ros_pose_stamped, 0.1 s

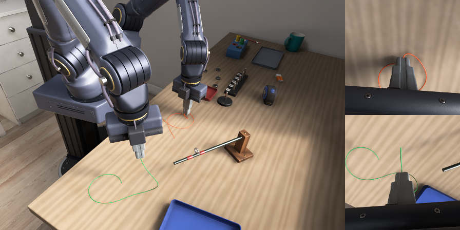R 376 -431 878, 5 7 -100, 86 50 8, 0. L 424 -110 781, 0 0 -100, 94 -34 0, 0. Camera 531 -775 1300, -18 76 -63, 96 28 6
right_pose: {position: {x: 0.3759, y: -0.4315, z: 0.8784}, orientation: {x: 0.499, y: 0.865, z: 0.046, w: 0.005}}
right_gripper: {position: 0.0000}
left_pose: {position: {x: 0.4245, y: -0.1101, z: 0.7806}, orientation: {x: -0.818, y: -0.575, z: 0.000, w: 0.001}}
left_gripper: {position: 0.0000}

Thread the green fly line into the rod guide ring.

right_pose: {position: {x: 0.3761, y: -0.4317, z: 0.8786}, orientation: {x: 0.503, y: 0.863, z: 0.046, w: 0.005}}
left_pose: {position: {x: 0.4240, y: -0.1100, z: 0.7782}, orientation: {x: -0.818, y: -0.575, z: 0.000, w: 0.001}}
left_gripper: {position: 0.0280}
